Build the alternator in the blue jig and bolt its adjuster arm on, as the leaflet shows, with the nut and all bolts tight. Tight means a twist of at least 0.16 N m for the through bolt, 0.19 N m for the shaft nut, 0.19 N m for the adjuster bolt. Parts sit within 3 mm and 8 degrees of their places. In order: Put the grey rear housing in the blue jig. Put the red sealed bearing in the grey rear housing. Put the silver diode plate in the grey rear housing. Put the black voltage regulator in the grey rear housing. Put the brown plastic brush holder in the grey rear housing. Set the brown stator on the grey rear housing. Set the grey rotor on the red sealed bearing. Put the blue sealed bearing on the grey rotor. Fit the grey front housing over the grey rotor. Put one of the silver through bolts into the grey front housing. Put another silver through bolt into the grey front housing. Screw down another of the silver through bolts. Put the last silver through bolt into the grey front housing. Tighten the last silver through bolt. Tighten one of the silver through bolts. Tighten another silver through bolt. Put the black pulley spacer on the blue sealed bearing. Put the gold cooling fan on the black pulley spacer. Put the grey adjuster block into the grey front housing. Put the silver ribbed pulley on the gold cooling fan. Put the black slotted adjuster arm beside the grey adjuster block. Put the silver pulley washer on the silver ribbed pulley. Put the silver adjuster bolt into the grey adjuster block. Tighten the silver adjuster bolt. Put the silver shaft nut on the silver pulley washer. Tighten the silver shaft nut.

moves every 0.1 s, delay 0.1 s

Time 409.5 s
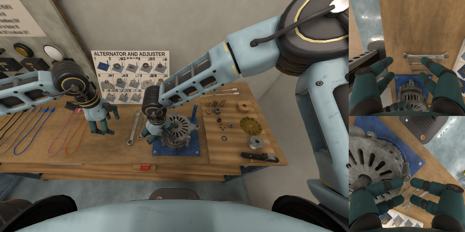C553 R485616308494600506428500431010t519487609i519513609m481513609r481487609e550517294 L437603313500600501501499600055t519535632i519464631m481465631r481535631e379543262 E500554

R497500488500429501500
R499499487500427501500
R502499487500426501500
R505500487500425500500e509517507
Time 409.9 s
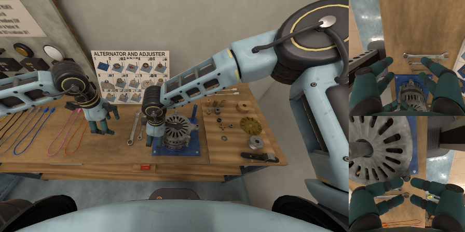C553 R483616305491600500497500400011t519487609i519514609m481513609r481487609e555524298 L437603313500600501501499600055t519535632i519464631m481465631r481535631e379543262 E500554

R508500488500425500500
R509500489500425500500
R511500491500425501500
R512500494500425501500
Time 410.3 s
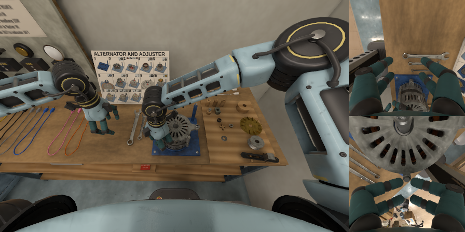C553 R485616301495600493580500440011t519487609i519514609m481514609r481487609e559530301 L437603313500600501501499600055t519535632i519464631m481465631r481535631e379543262 E500554

R513500497500427501500
R513500499500430500500
R511500501500439500500
R508500501501454500500e500504501
